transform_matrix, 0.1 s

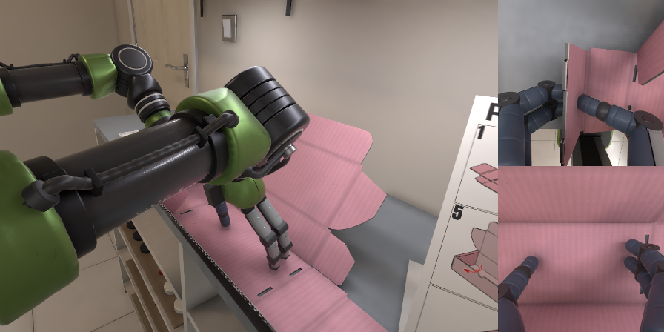R 509 -49 20, 28 0 -96, 12 -99 3, 106, tips 0 -62 145, 12 60 146, -12 61 147. L 496 166 24, 25 -9 -97, 0 -100 9, 0, tips 0 3 126, 12 -12 129, -12 -10 129. Base. Camera 277 -332 313, 56 71 -42, 80 -60 5
right matrix: 0.953 0.117 0.280 0.509 0.121 -0.993 0.001 -0.049 0.278 0.033 -0.960 0.020; gripper: 0.106; thumb: 0.000 -0.062 0.145; index: 0.012 0.060 0.146; middle: -0.012 0.061 0.147
left matrix: 0.969 0.001 0.245 0.496 0.023 -0.996 -0.086 0.166 0.244 0.089 -0.966 0.024; gripper: 0.000; thumb: 0.000 0.003 0.126; index: 0.012 -0.012 0.129; middle: -0.012 -0.010 0.129
base: 0.000 0.000 0.000

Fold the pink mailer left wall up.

right matrix: 0.954 0.112 0.278 0.508 0.127 -0.991 -0.035 -0.049 0.271 0.069 -0.960 0.010; gripper: 0.108; thumb: 0.000 -0.065 0.145; index: 0.012 0.061 0.146; middle: -0.012 0.060 0.147
left matrix: 0.958 0.035 0.285 0.498 0.019 -0.998 0.058 0.158 0.286 -0.050 -0.957 0.038; thumb: 0.000 -0.008 0.118; index: 0.012 -0.005 0.125; middle: -0.012 0.002 0.123
